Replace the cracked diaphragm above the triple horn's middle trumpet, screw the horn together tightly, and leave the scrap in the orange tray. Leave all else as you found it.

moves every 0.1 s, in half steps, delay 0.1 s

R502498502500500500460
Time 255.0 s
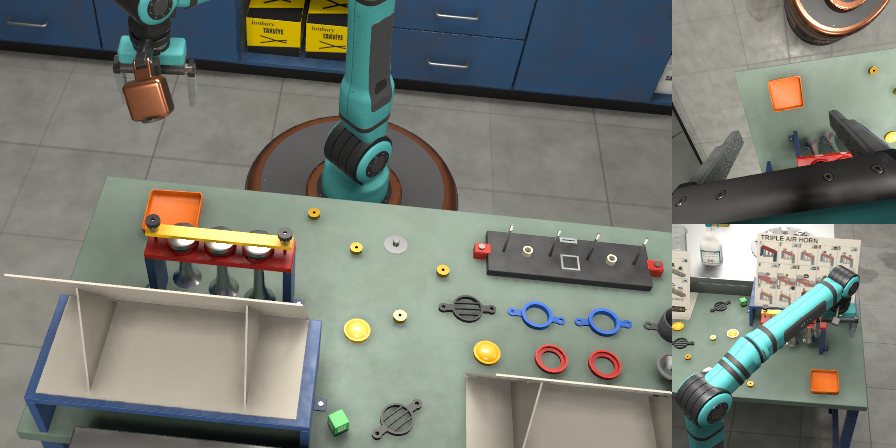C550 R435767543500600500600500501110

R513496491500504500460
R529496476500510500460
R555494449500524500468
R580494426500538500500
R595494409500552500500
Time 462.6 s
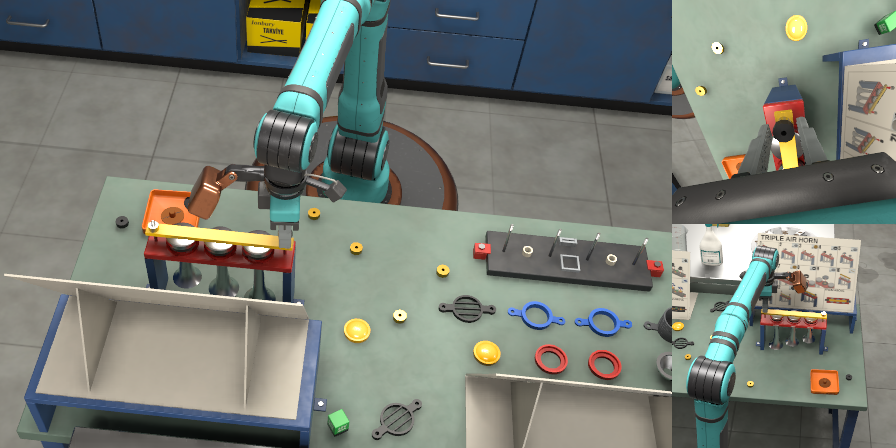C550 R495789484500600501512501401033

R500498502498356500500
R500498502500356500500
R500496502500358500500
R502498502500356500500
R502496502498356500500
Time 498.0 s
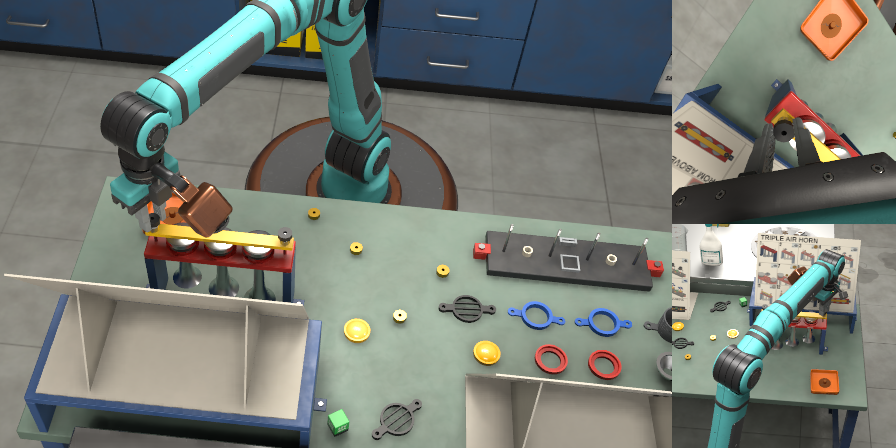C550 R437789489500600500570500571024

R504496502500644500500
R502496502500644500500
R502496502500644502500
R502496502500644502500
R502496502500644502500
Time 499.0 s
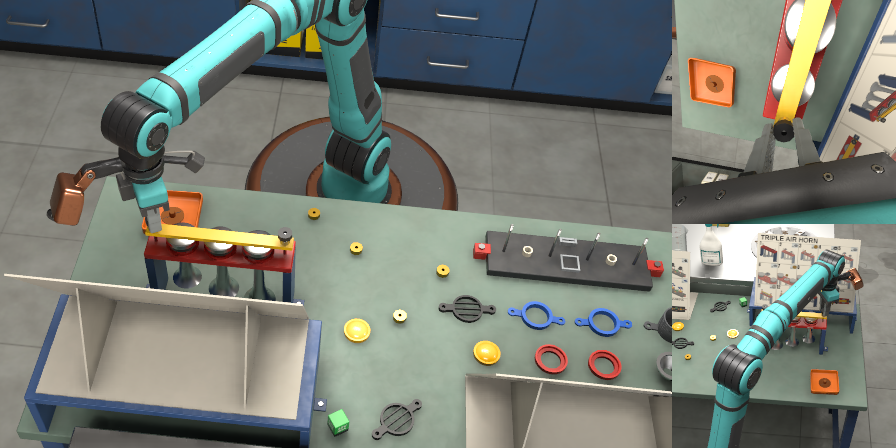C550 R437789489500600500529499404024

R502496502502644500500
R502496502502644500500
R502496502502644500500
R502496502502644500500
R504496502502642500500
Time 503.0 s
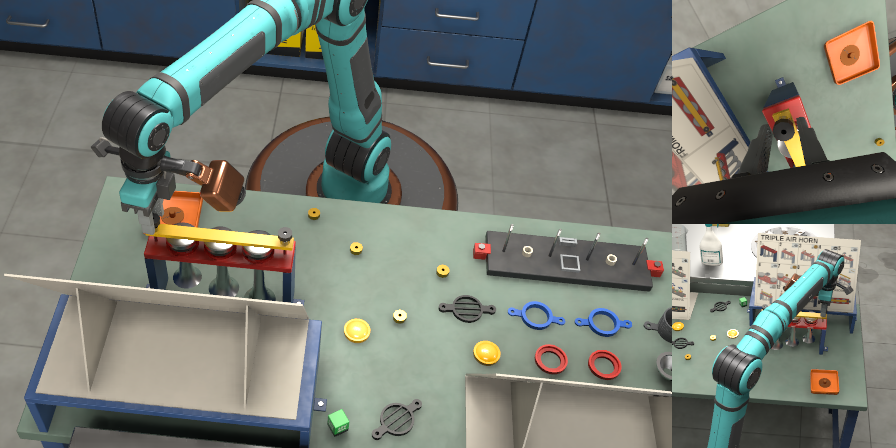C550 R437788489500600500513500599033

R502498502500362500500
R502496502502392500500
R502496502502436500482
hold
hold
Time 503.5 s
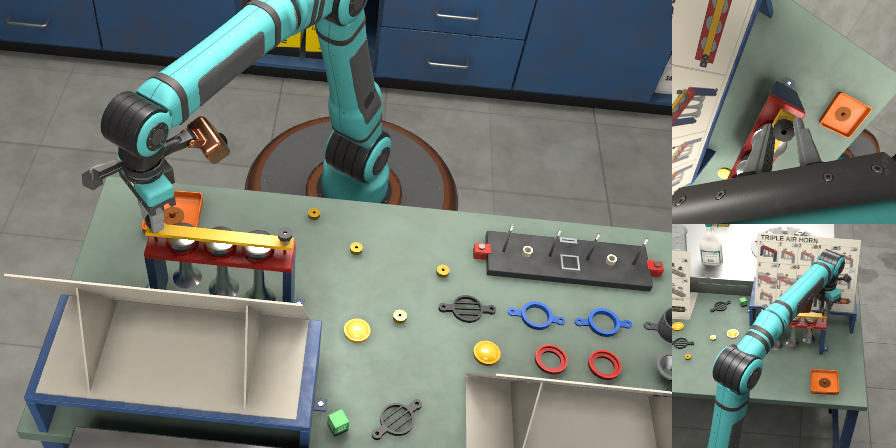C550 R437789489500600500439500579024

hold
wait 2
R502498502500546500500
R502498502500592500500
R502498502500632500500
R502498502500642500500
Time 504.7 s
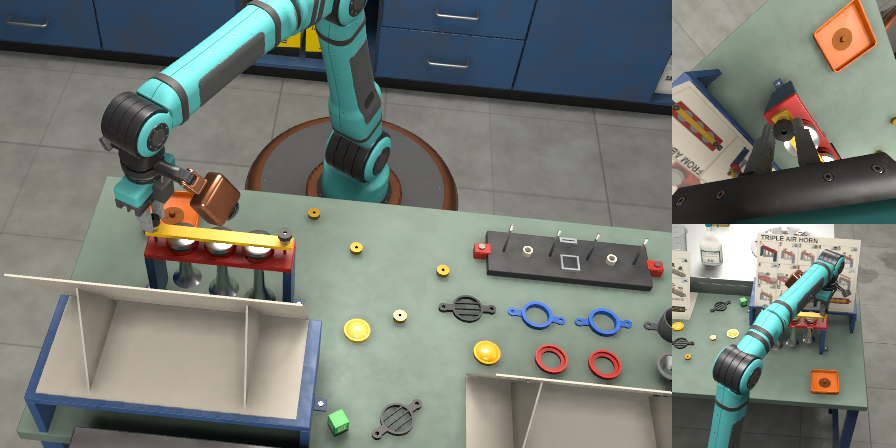C550 R437789489500600500553500585024

R502498502500644500500
R502498502500644500500
R504498502500644500500
R504498502500644500500
R504498502500644502500
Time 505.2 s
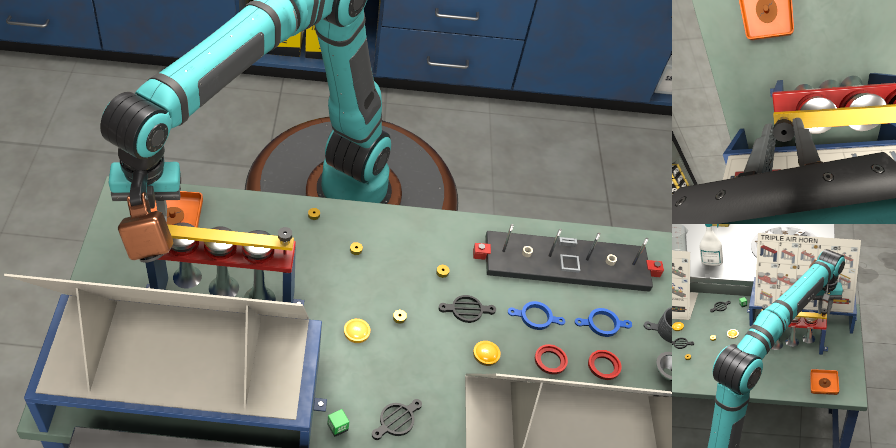C550 R437789489500600500600500497024

R502498502500644502500
R502498502500644502500
R502498502500644502500
R502498502500642502500
R502498502500642500500
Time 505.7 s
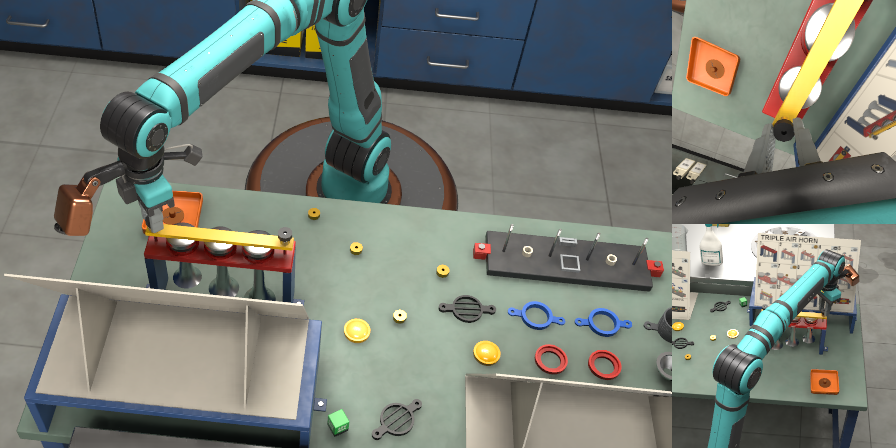C550 R437789489500600500547500412024

R504498502500642500500
R504498502500644500500
R504498502502644500500
R504498502502644500500
R504498502500644500500
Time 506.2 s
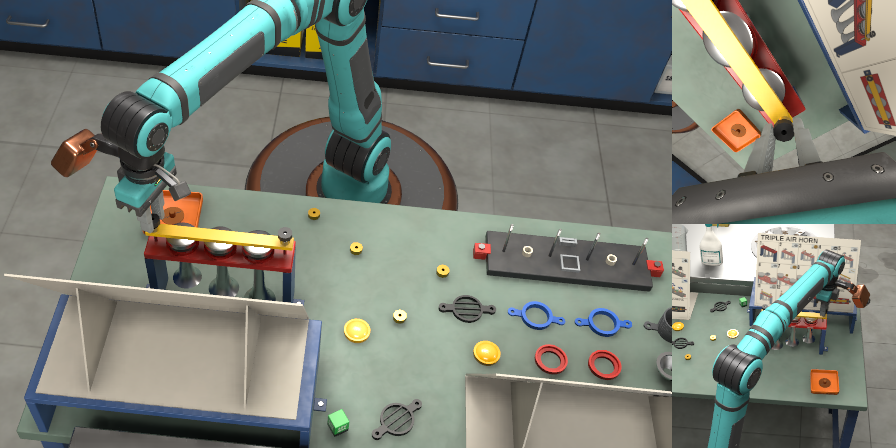C550 R437789489500600500449500414024

R504498502500644500500
R502498502500642500500
R502498502500640500500
R502498502500608500500
R504498502500564500510
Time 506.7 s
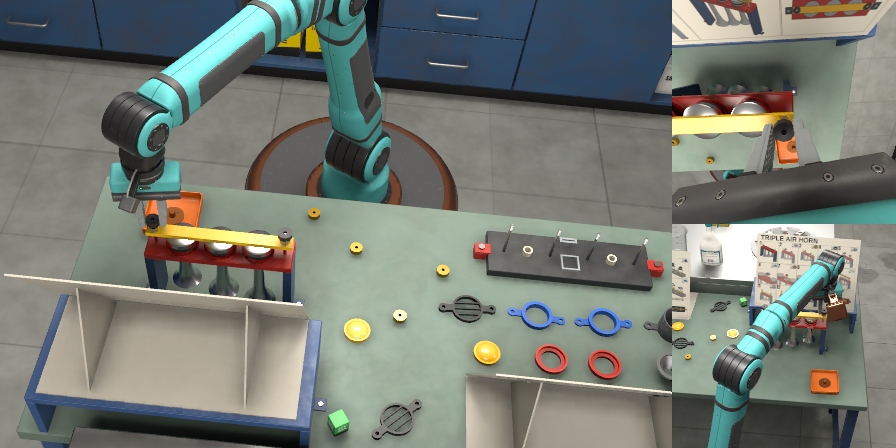C550 R437789489500600500400500500024

R504498502500524500509
hold
R502496502
hold
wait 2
R502496502
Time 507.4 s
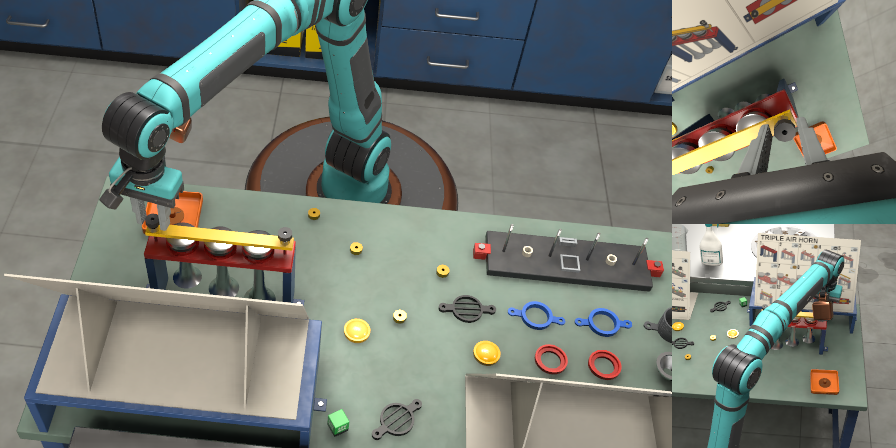C550 R437789489500600500404500528033

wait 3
R502498502500454500500
R502498502500408500500
R502498502500370500500
R502496502500358500500
R502496502500356500500
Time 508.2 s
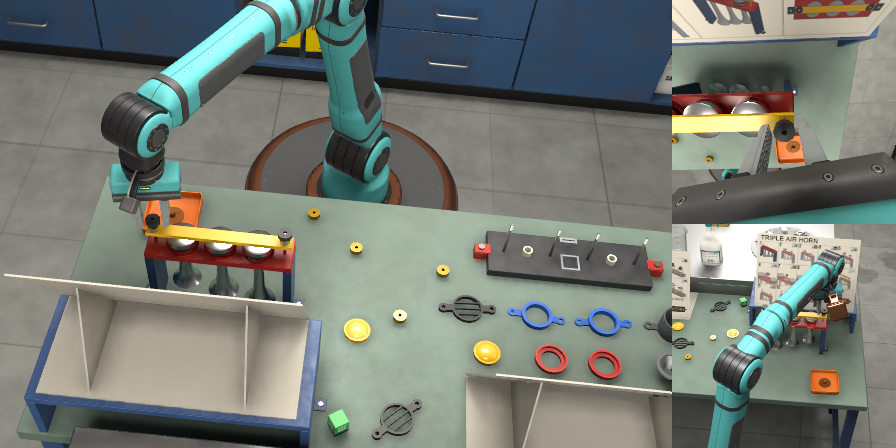C550 R437789489500600500402500479033

R502496502500356500500
R502498502500356500500
R502498502500356500500
R502498502498356500500
R502496502498356500500
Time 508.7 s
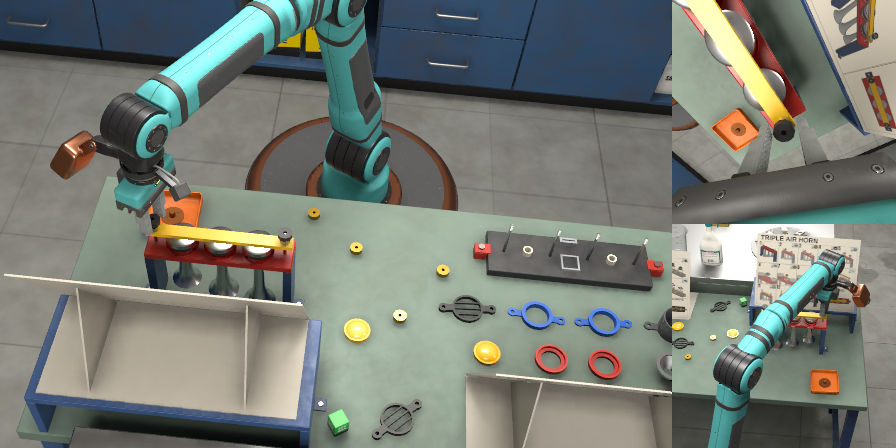C550 R437789489501600501469501405033

R502496502498358500500
R502496502498358502500
R504498502498358500500
R504498502498356500500
R502496502500356500500
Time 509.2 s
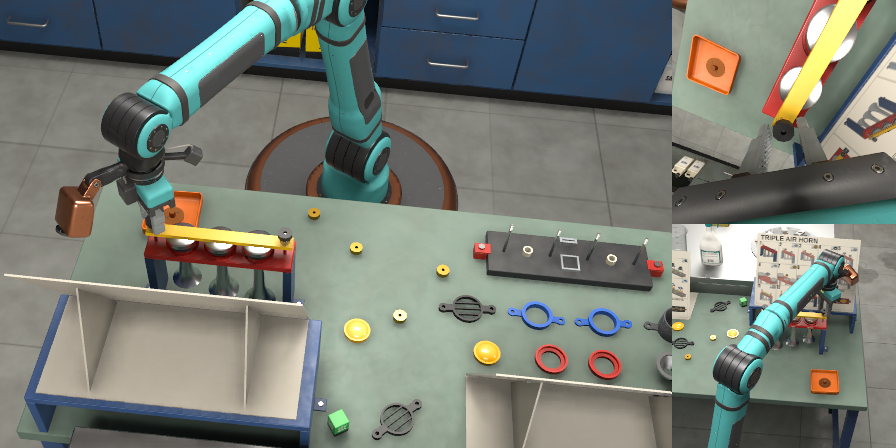C550 R437789489500600500566500425033

R502496502500356500500
R502496502500356500500
R502498502500356500500
R502498502498356498500
R502496502500358498500
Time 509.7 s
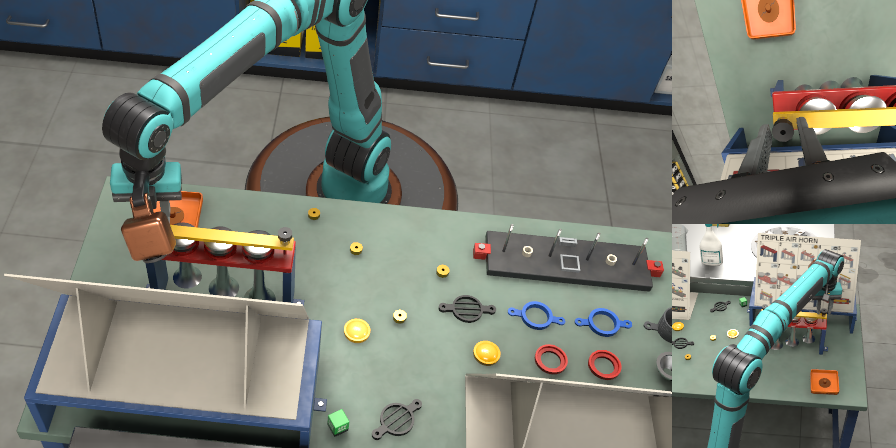C550 R437789489499600500598501519033

R502496502500358498500
R502496502500358500500
R502498502500356500500
R502496502500356500500
R502496502500356500500
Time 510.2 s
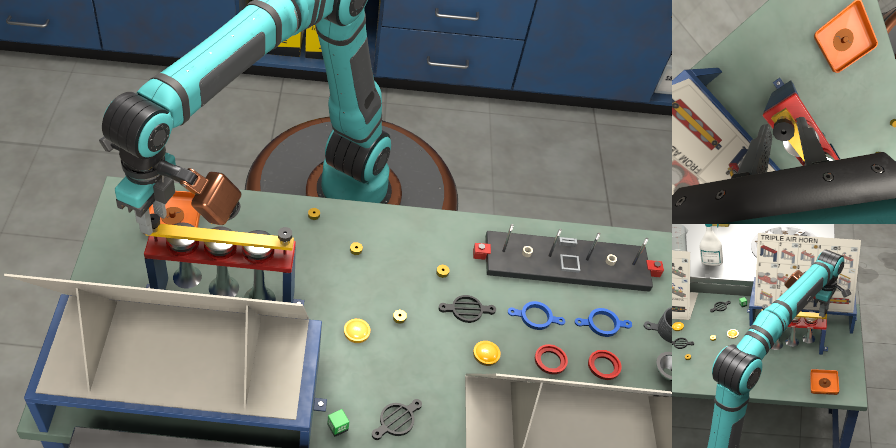C550 R437789489500600500533500594033

R502496502500358500500
R502498502502360500500
R502498502502392500500
R502498502502436500481
hold
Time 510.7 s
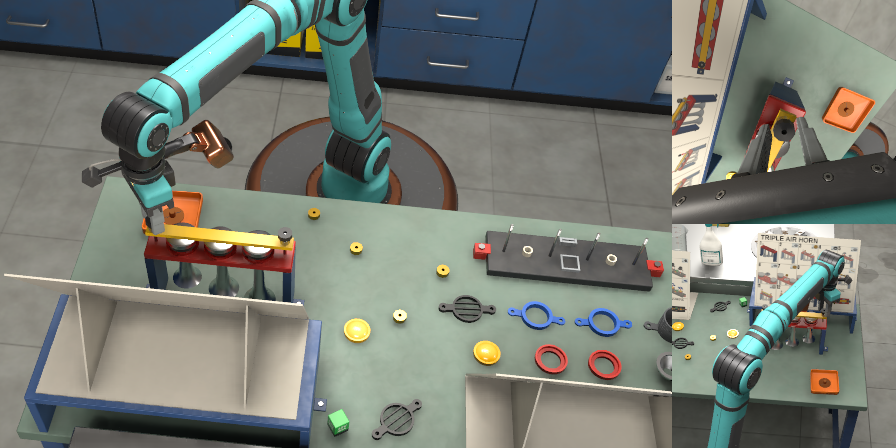C550 R437789489500600500443500582033

hold
hold
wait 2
R502496502500546500500
R502496502500592500500
R502496502500632500500
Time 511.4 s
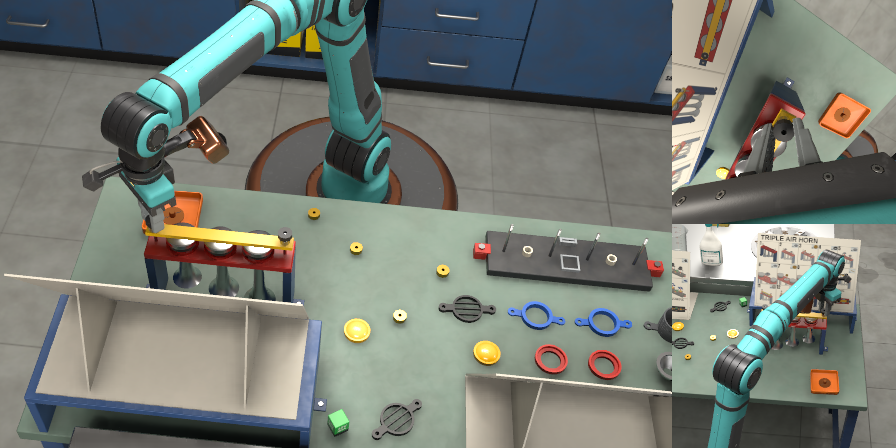C550 R437789489500600500441500581024

R502496502500642500500
R502496502500644500500
R502496502500644500500
R502496502500644500500
R502496502500642500500
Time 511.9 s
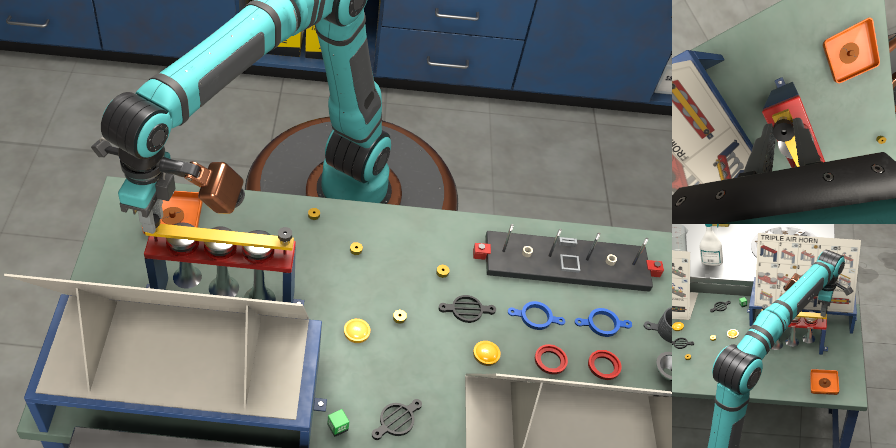C550 R437789489500600500536500593024

R502496502500642500500
R502496502500642500500
R502496502500644500500
R502496502500644500500
R502496502500644500500
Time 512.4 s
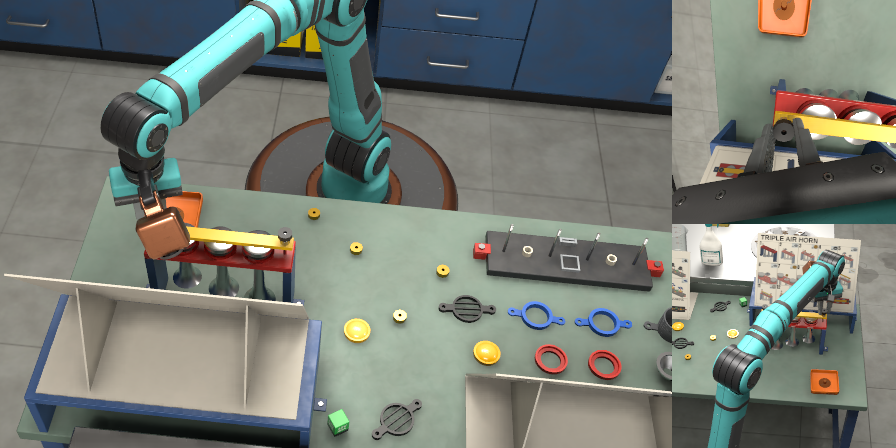C550 R437789489500600500598500517024

R504496502500644500500
R504496502500644500500
R504496502500644500500
R504496502500644500500
R504496502500642500500
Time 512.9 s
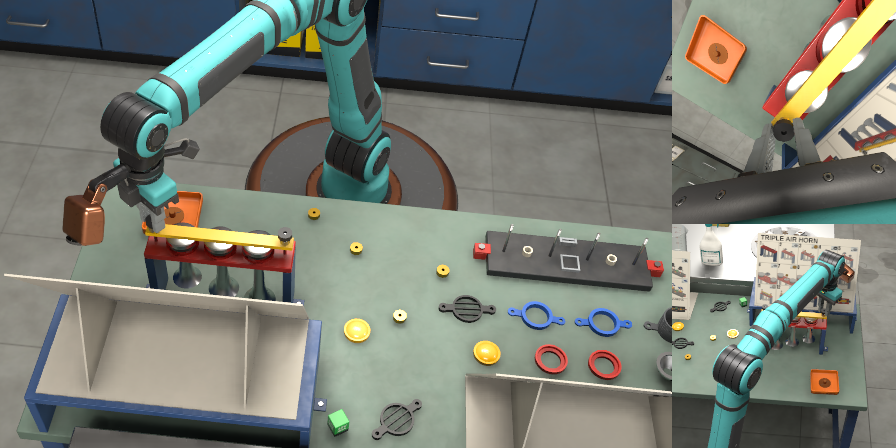C550 R437789489500600500565500424024

R504496502500642500500
R504496502500642500500
R504496502500644500500
R504496502500644500500
R504496502500644500500
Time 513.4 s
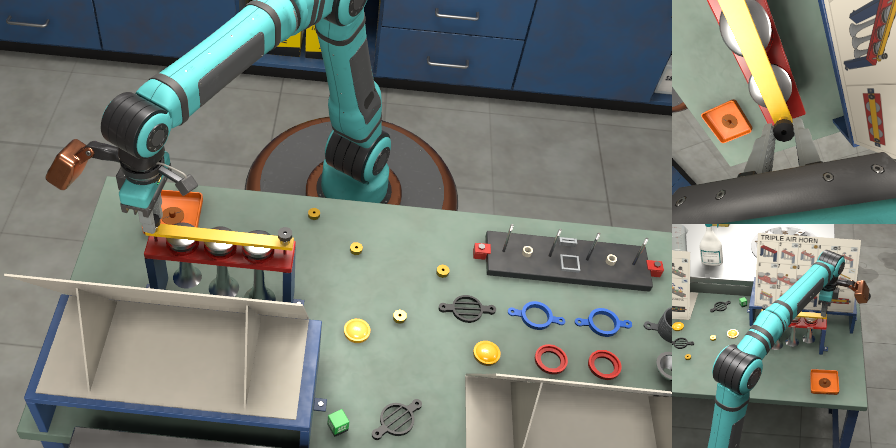C550 R437789489500600500467500405024

R504496502500644500500
R504496502500644500500
R504496502500642500500
R504496502500640500500
R504496502500608500500
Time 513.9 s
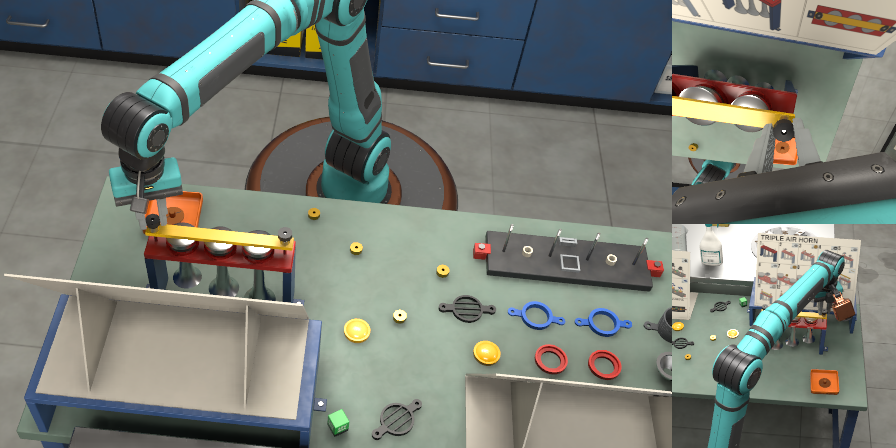C550 R437789489500600500402500480024

R502496502500564500510
R502496502500524500509
hold
hold
hold
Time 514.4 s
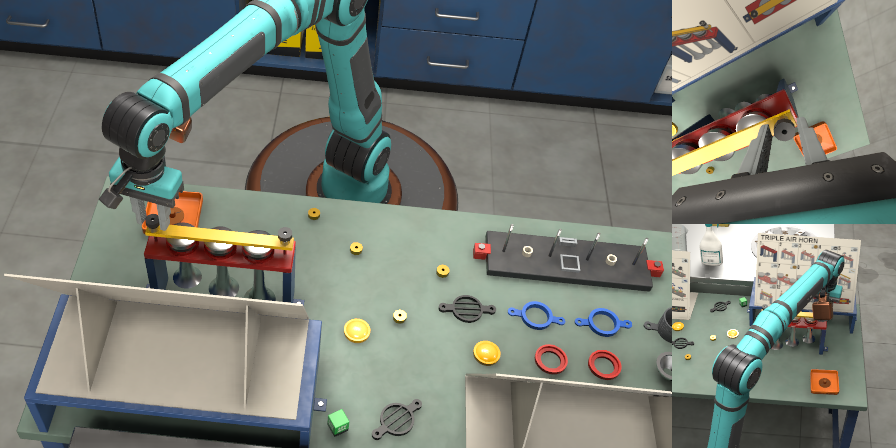C550 R437789489500600500404500528033

hold
R504498502500454500500
R504498502500408500500
R502498502500368500500
R502496502500358500500
R502496502500356500500
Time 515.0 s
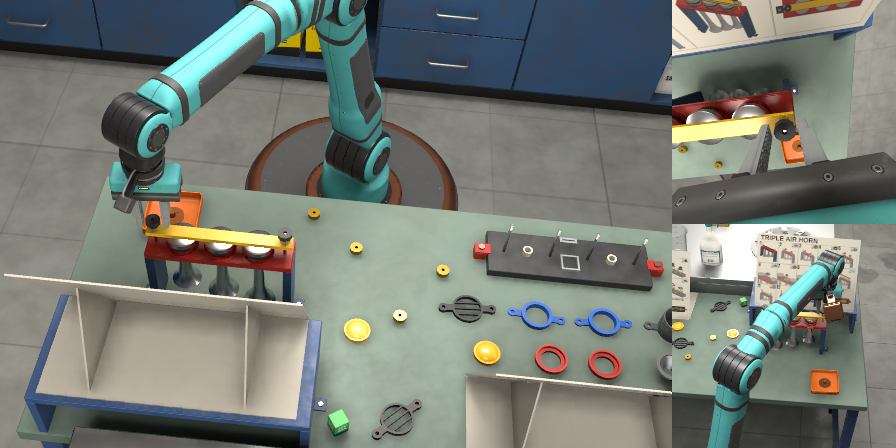C550 R437789489500600500401500489033

R502496502500356500500
R502498502500356502500
R502498502498356502500
R502498502498356500500
R502496502498356500500
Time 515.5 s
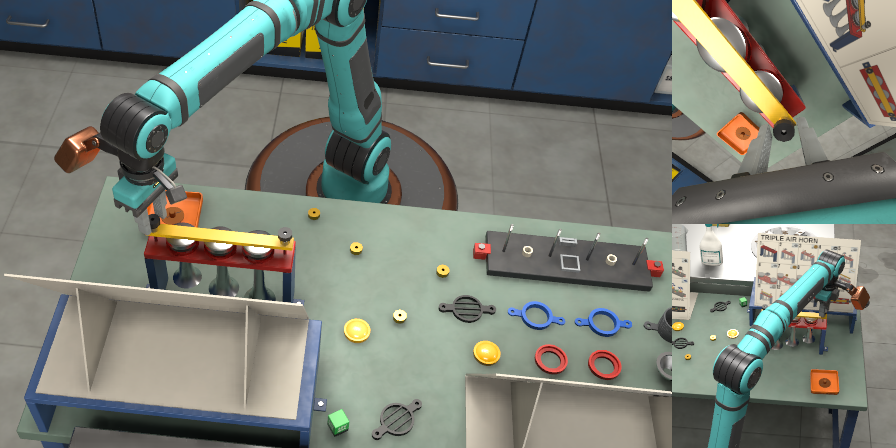C550 R437789489500600501460501409033

R502496502500358500500
R502496502500358500500
R504496502500358500500
R502498502498356500500
R502498502498356500500
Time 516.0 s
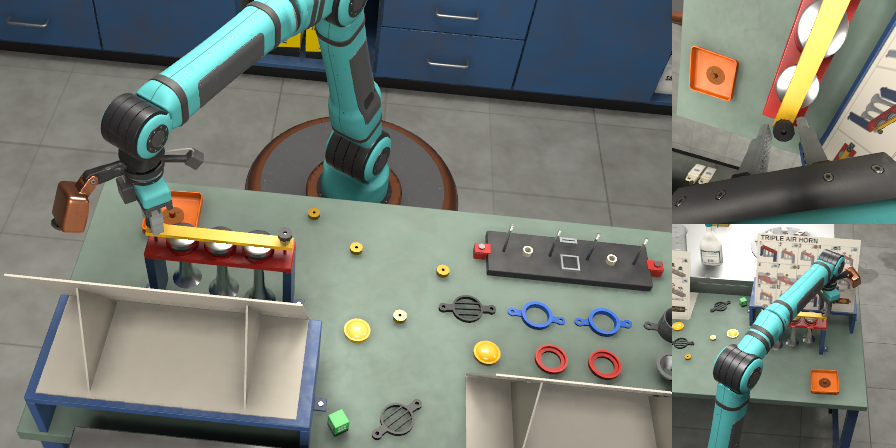C550 R437789489500600501558501418033

R502498502498356500500
R502496502498356500500
R502496502500356500500
R502496502500356500500
R502496502500358500500
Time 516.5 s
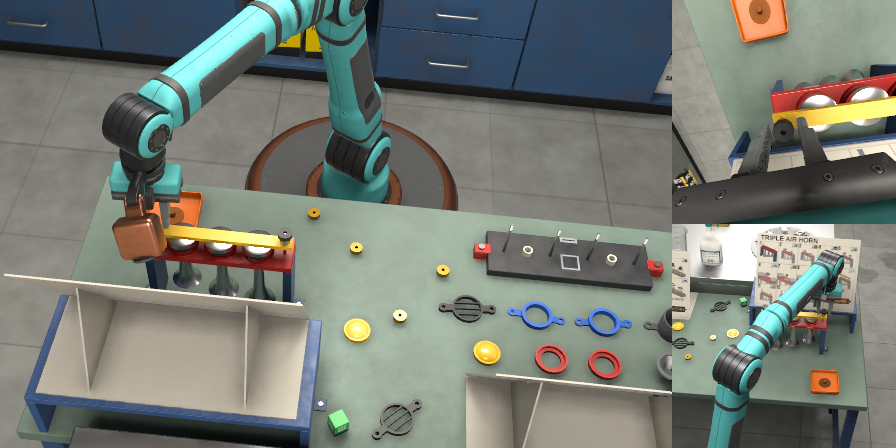C550 R437789489500600500600500509033

R502498502500358498500
R502496502500358498500
R502498502502356498500
R502496502500356500500
R502498502500356500500
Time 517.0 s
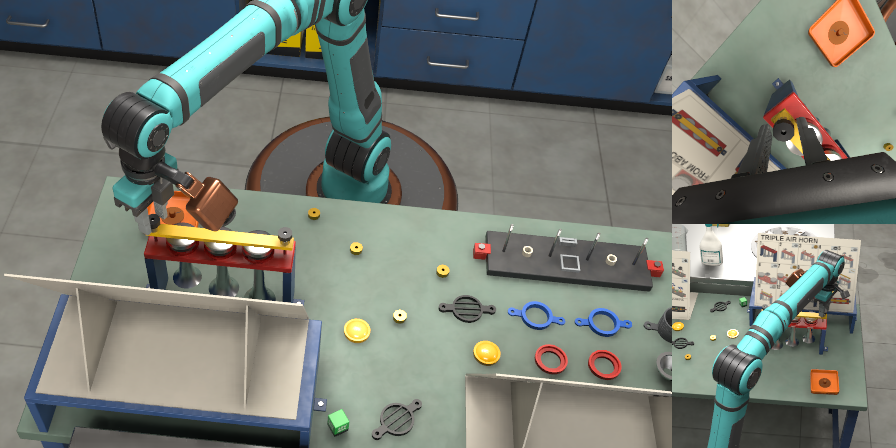C550 R437789489500600500543500590033

R502496502500358500500
R502496502502360500500
R502496502502392500500
R502498502500436500481
hold
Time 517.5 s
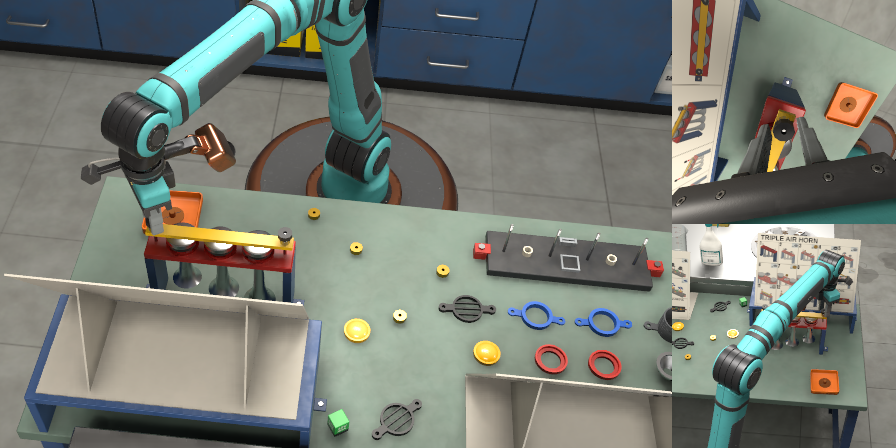C550 R437789489500600500447500585033

hold
hold
hold
hold
R502498502500544500500
R502498502500586500500
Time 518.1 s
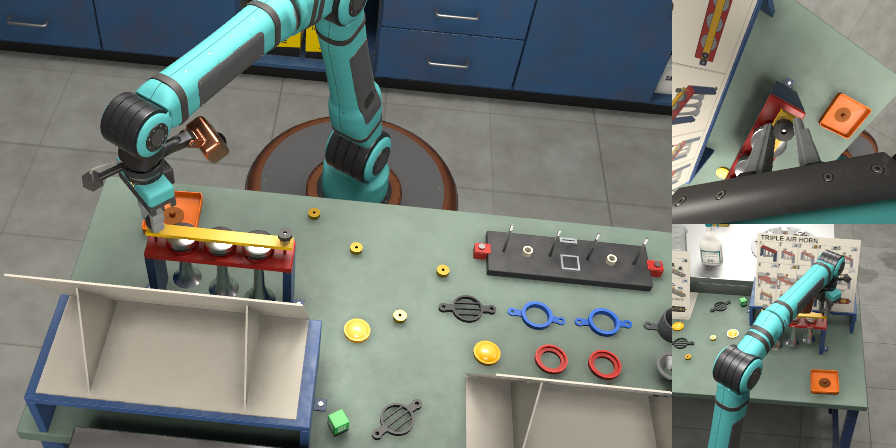C550 R437789489500600500439500579024

R502498502500622500500
R502498502500630500500
R502498502500632500500
R502498502500634500500
R502498502500634500500
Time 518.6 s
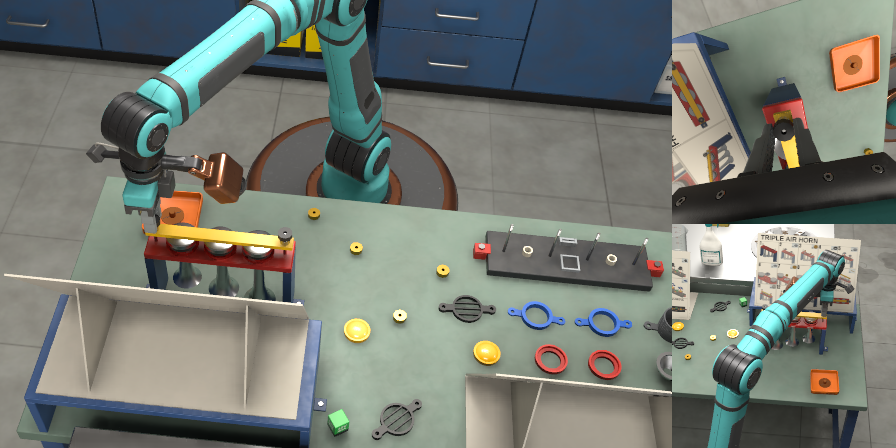C550 R437789489500600500519500598024

R502498502500634500500
R502498502500634500500
R502498502500634500500
R502498502500634500500
R502498502500632500500
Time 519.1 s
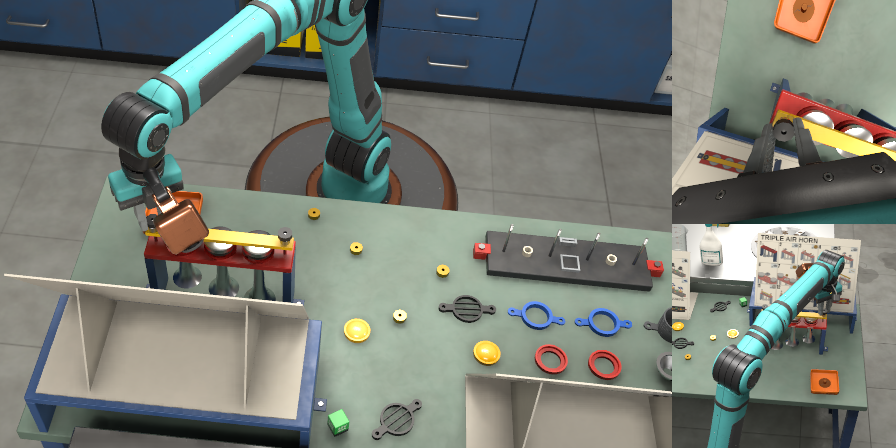C550 R437789489500600500592500540024

R502498502500632500500
R504498502500632500500
R504498502500634500500
R504498502500634500500
R504498502500634500500
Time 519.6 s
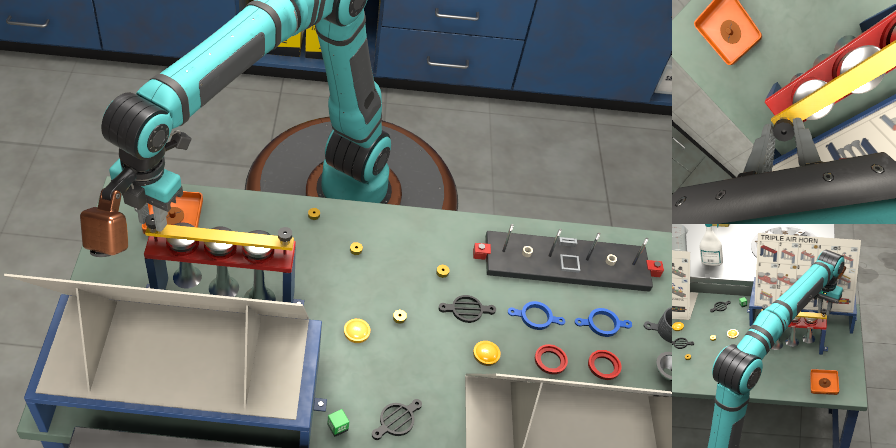C550 R437789489500600500585500448024

R504498502500634500500
R504496502500634500500
R504496502500628500500
R504496502500598500500
R504496502500564500500
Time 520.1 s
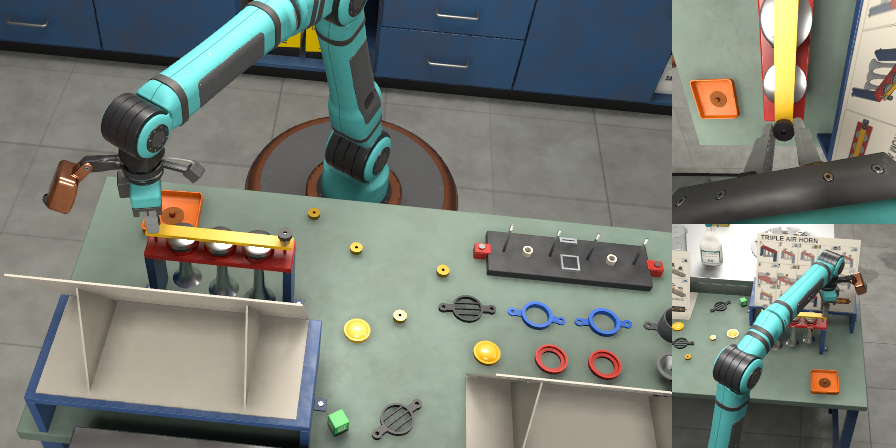C550 R437789489500600500507500400024

R504496502500536500500
R504496502500524500500
R504496502500522500500
R504496502500520500500
R504496502500520500500
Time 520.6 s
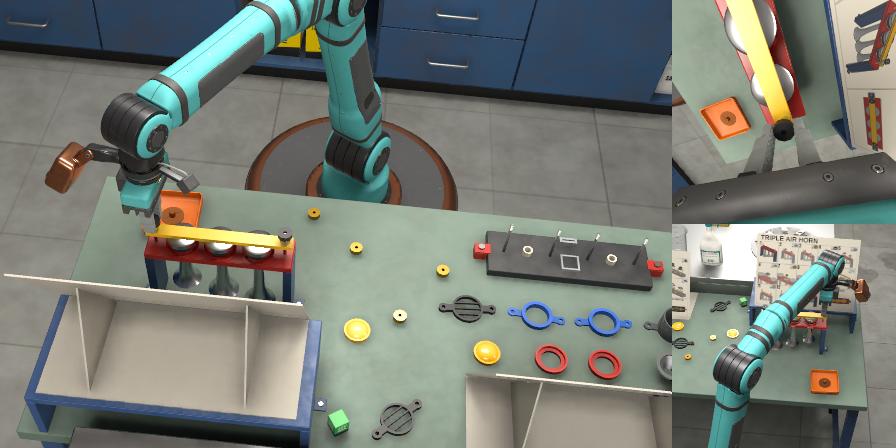C550 R437789489500600500481500402024

R504496502500520500500
R504496502500522500500
R504496502500522500500
R504496502500522500500
R504496502500520500500
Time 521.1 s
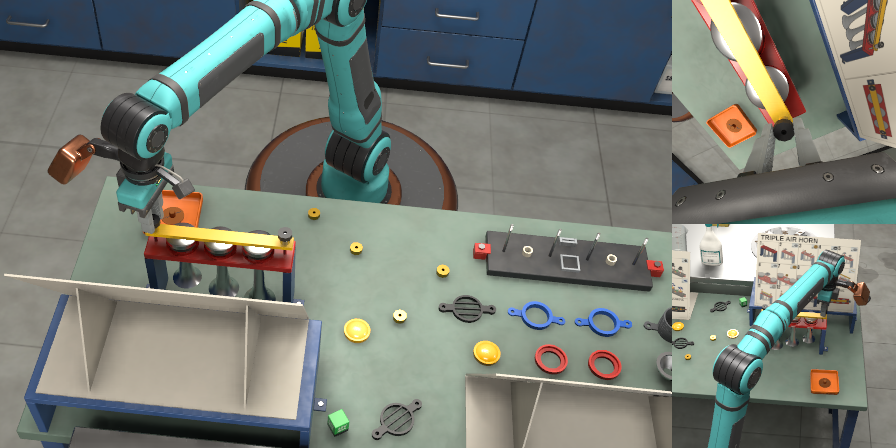C550 R437789489500600500466500406024

R502496502500494500500
hold
hold
hold
hold
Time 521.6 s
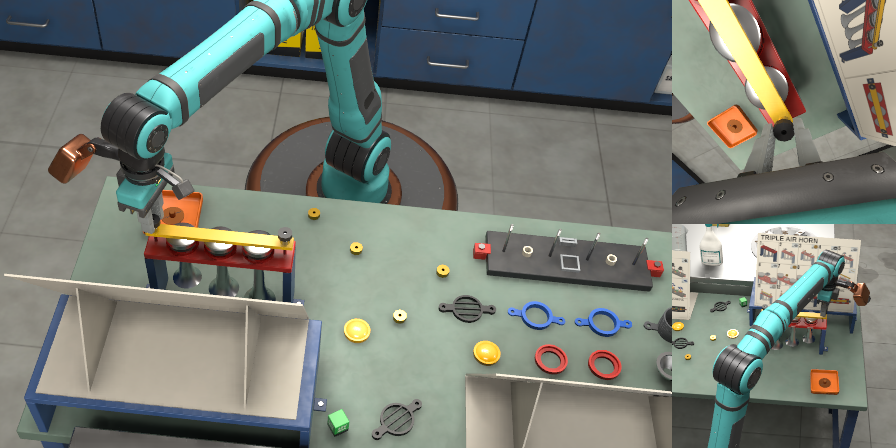C550 R437789489500600500467500406024

R502496502500498500513
hold
hold
R502498502
hold
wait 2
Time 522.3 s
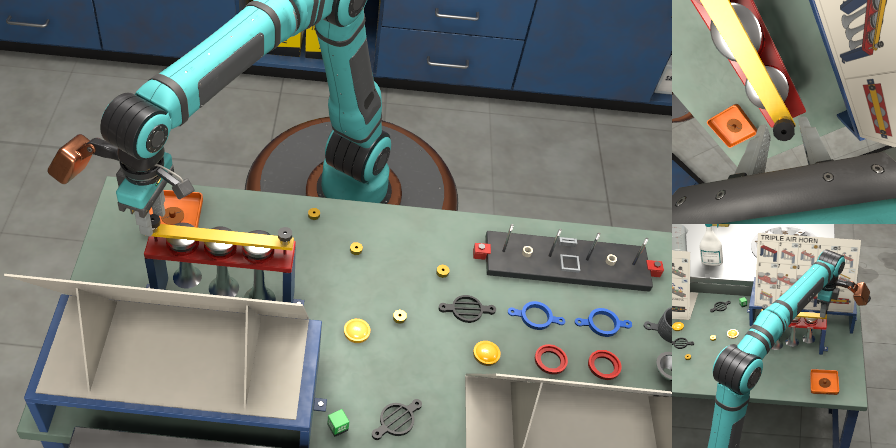C550 R437789489500600501468501405037

R504482502
R510466501500498500500
R532452500500488500500
R560450497500478500500
R590456495498464500500
R613466492498454500500
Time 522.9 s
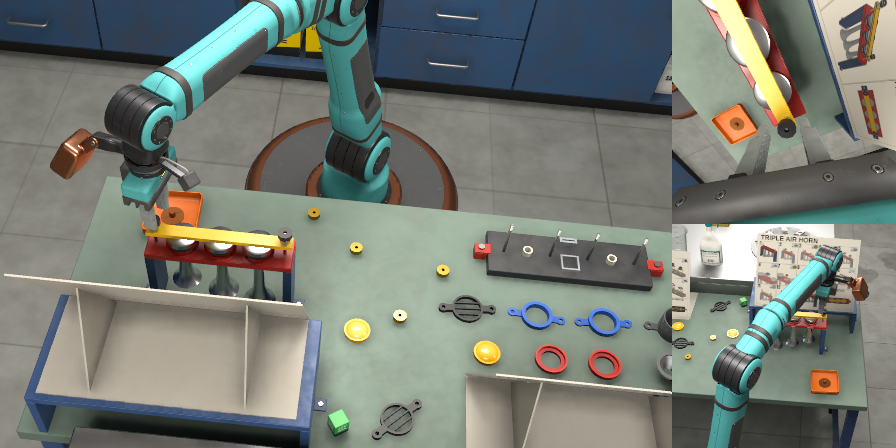C550 R441783488500600501473501404037

R625478491498444500500
R629486491500438500500
R629494491500436500500
R629500491500436500500
R629506491498438498500
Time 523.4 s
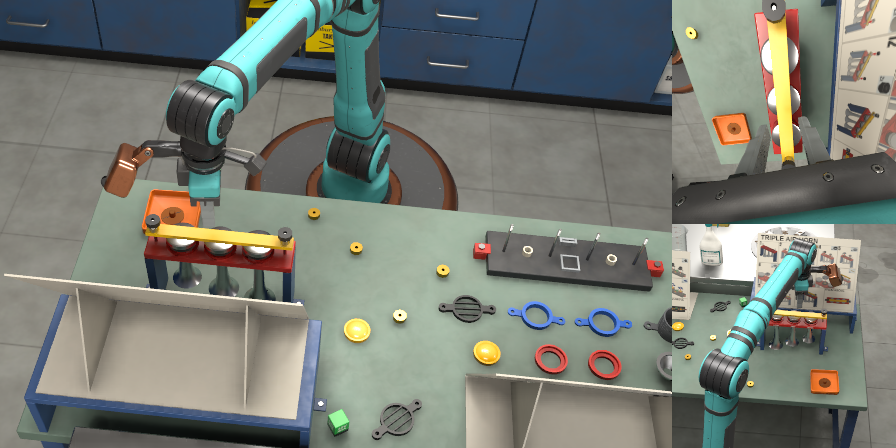C550 R465779487500600500511500401037

R627514491498442498500
R617522492498450498500
R602532493500460500500
R570540496500474500500
R542542498500484498500
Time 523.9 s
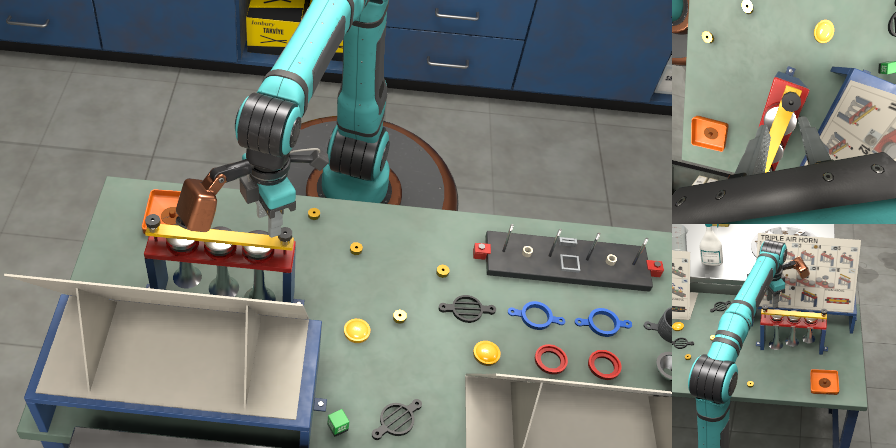C550 R490783485500600500549500413037

R516532501
R506520502
hold
R502500502498500500477
hold
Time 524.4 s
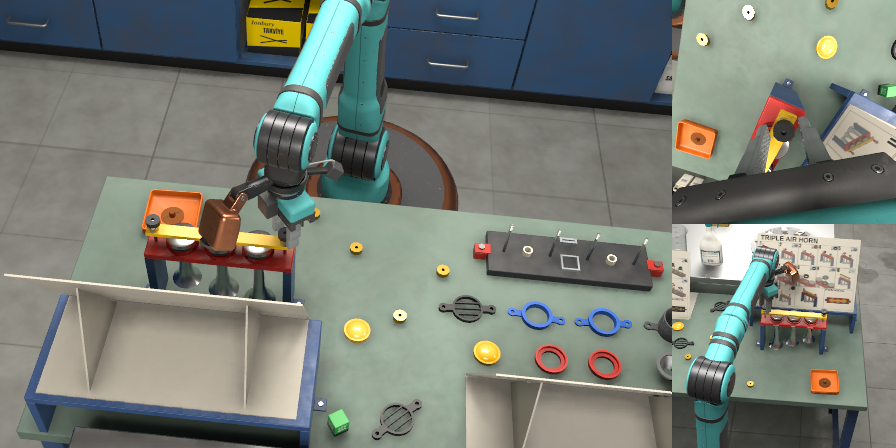C550 R495789484500600500555500417037

R500498502
hold
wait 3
R502498502500512500500
R502498502500522500500
R502498502500534500500
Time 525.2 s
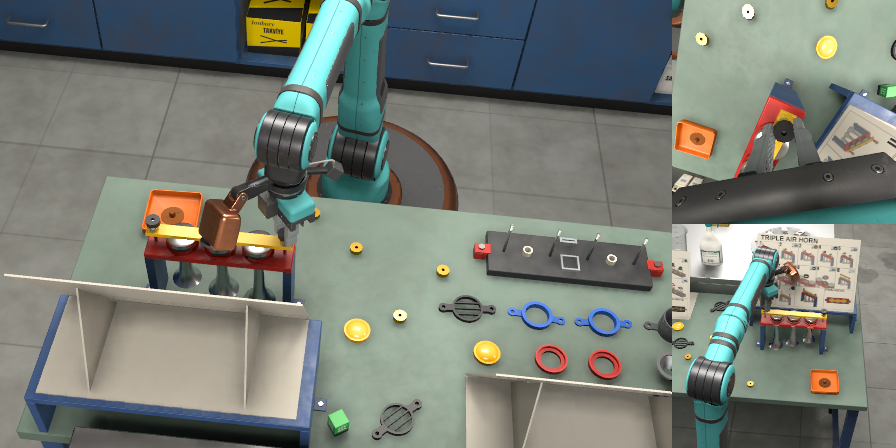C550 R495789484500600500555500416024

R502498502500536500500
R502498502500494500500
hold
hold
hold
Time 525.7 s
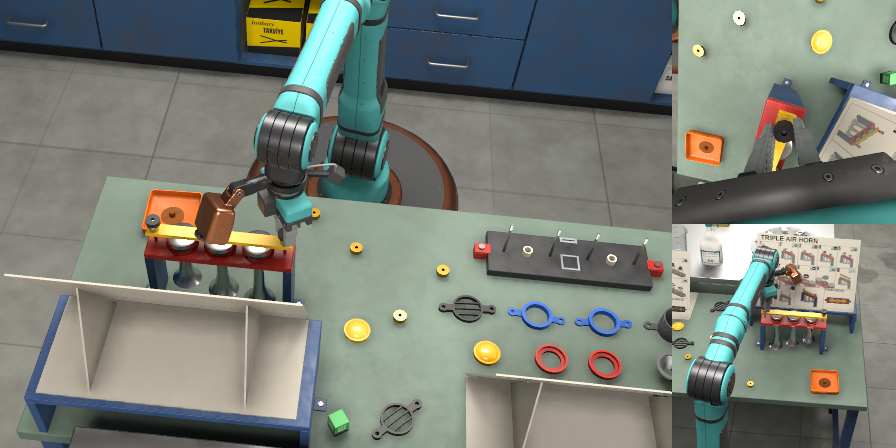C550 R495789484500600500547500412024

hold
R500498502500496500520
hold
hold
R502496502
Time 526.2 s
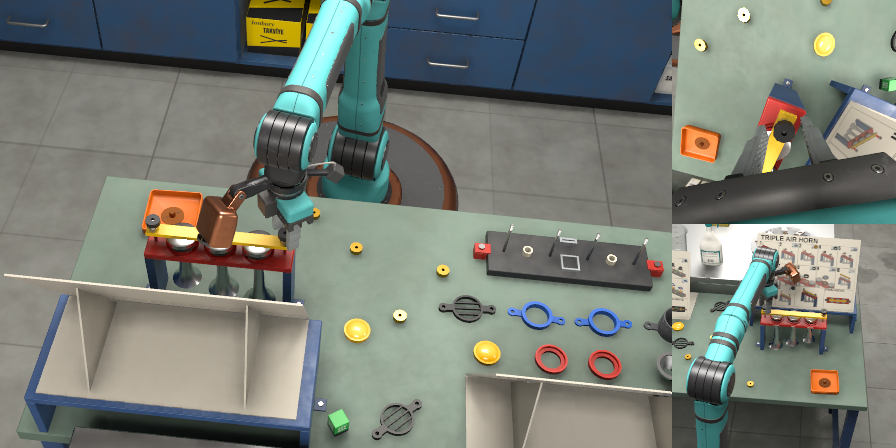C550 R495789484500600500550500414044

hold
hold
hold
R502474504
R501446510498500500533
R503410526
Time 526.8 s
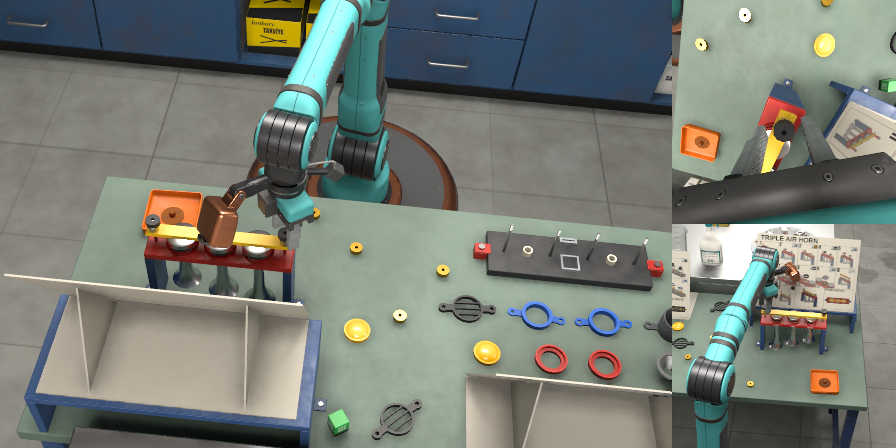C550 R495788484500600500551500414044

R506390546
R506390566500502502500
R510404581
R508430579
R509452565
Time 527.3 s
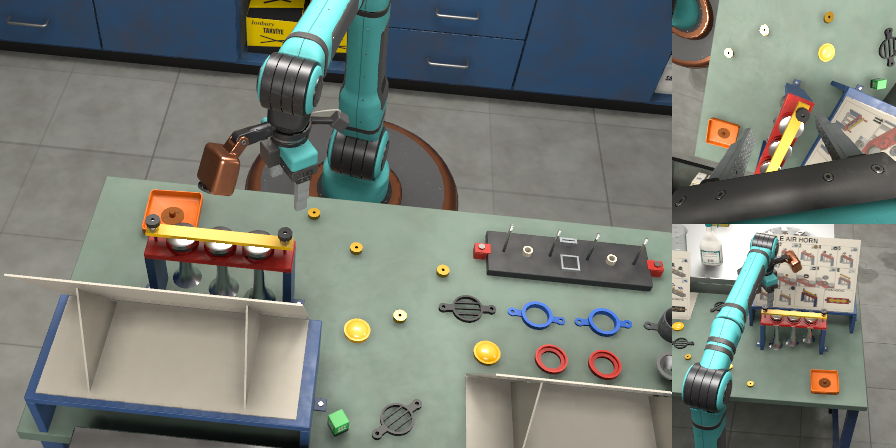C550 R496768495500600499550499413077

R504474538
R503488518
hold
hold
hold
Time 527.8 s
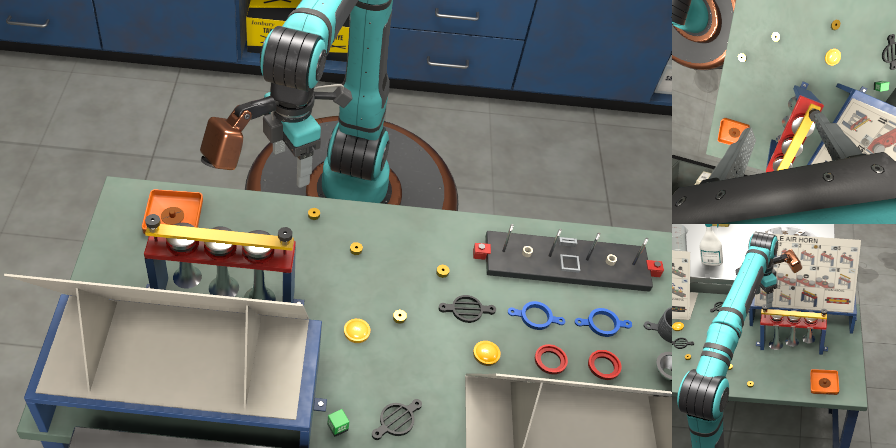C550 R497763501500600499550500413077

hold
hold
R500498502
hold
hold
